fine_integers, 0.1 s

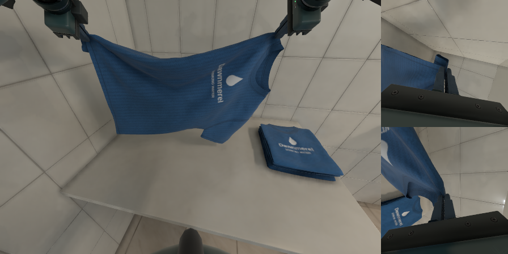R 640 -282 1335, 83 -7 -56, 56 3 83, 3. L 620 327 1328, 80 23 -56, 57 1 82, 4. Base. Head 0 36. Camera 117 0 1347, 81 0 -59, 0 -100 0
63999,-28165,133454,16150,16084,7852,340,62020,32732,132804,15810,18069,10788,428,0,0,0,15,6291

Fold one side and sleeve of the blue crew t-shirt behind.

66020,-29008,133447,15989,15751,8043,156,64213,32464,132714,15580,17914,10935,85,2,1,0,34,6294
